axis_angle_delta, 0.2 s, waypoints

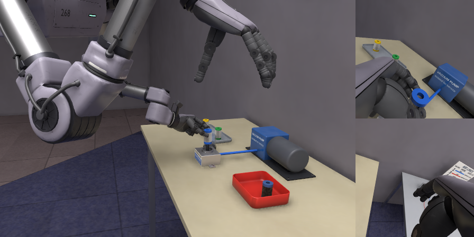R 505 -196 1279, 0 0 -100, 100 0 0, 96, tips 15 -12 123, 26 105 124, 5 106 125, -16 106 122, -40 102 103. L 371 374 973, 85 0 -53, 0 -100 0, 26, tips 14 -26 124, 22 -67 125, 5 -67 125, -12 -43 56, -28 -40 51. Base. Camera 548 -719 1354, -25 93 -28, 96 27 1

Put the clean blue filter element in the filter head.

left position: -0.2 0.0 -0.5; gripper: 1.1; thumb: 0.2 -1.7 -0.4; index: -0.1 0.9 -0.3; middle: 0.0 0.8 -0.3; ring: 0.0 0.0 0.0; little: 0.0 0.1 0.1
base: 0.0 0.0 0.0
